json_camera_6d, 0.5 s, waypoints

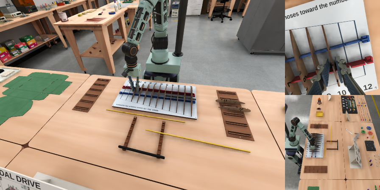R -51 -45 908, 7 73 68, -96 -12 23, 19. Base. Camera 611, -7 -73 -68
{"arm": {"position": [-0.051, -0.045, 0.908], "rotation": [-0.255, 0.672, -0.696, -0.965, -0.125, 0.232], "gripper": 0.019}, "base": [0.000, 0.000, 0.000]}

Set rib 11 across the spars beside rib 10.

{"arm": {"position": [-0.035, -0.074, 0.868], "rotation": [-0.200, 0.675, -0.710, -0.978, -0.087, 0.192], "gripper": 0.019}, "base": [0.000, 0.000, 0.000]}
